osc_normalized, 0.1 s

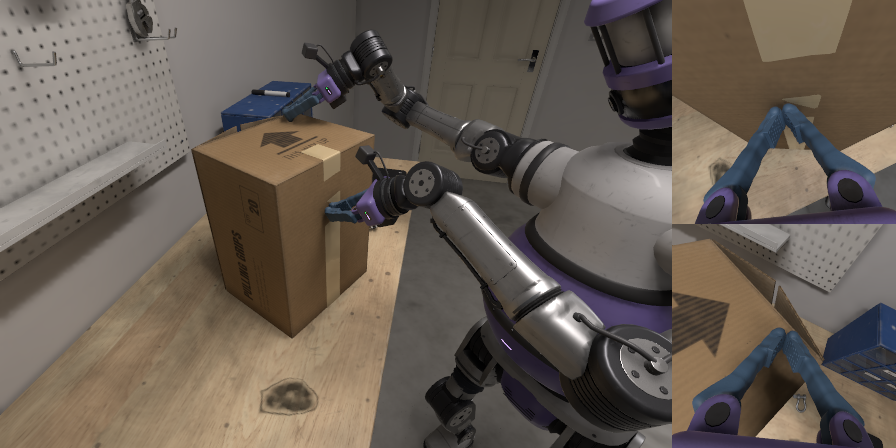R 434 -529 392, 72 -41 -56, -50 -87 0, 0. L 457 -294 271, 39 -76 -51, -85 -52 13, 0. Camera 749 216 649, -41 -71 -57, -86 50 0

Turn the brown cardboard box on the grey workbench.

[-0.041, 0.060, 0.000, 0.001, 0.011, -0.012, 1.00, 0.070, 0.035, -0.001, -0.027, 0.026, 0.008, 0.99]
